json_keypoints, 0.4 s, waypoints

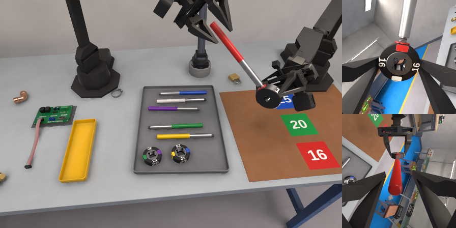R 349 -13 377, 54 60 -59, 35 48 81, 48. L 445 112 256, 74 -67 4, -43 -51 -74, 59. Camera 839 -132 647, -67 -1 -75, 2 100 -2
{"right": {"points": [283.3, -84.8, 448.1, 336.7, -29.2, 350.1, 360.6, 3.0, 404.9]}, "left": {"points": [356.2, 193.2, 251.8, 427.5, 91.9, 226.6, 461.9, 132.6, 285.5]}}

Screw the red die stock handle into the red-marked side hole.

{"right": {"points": [282.8, -83.9, 448.6, 359.4, -37.6, 361.8, 335.5, 16.0, 395.9]}, "left": {"points": [356.2, 193.3, 251.8, 429.8, 94.6, 230.5, 459.7, 130.1, 281.7]}}
